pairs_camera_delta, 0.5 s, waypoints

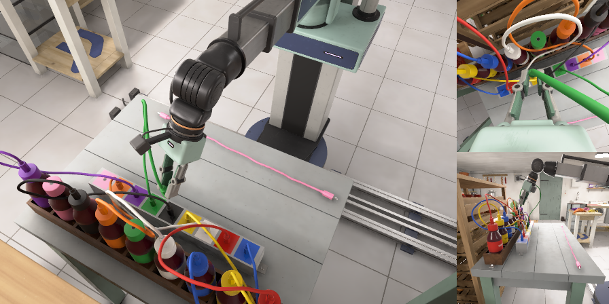R -122 70 708, -31 81 49, -68 -56 49, 15. Base. Camera 1666, -1 -60 -80

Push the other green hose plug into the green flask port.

position x=-69 y=+55 z=-6 rotation rx=-2.6 ry=-6.7 rz=+1.8 grip=-15 | base forward=+0 left=+0 turn_left=+0.0
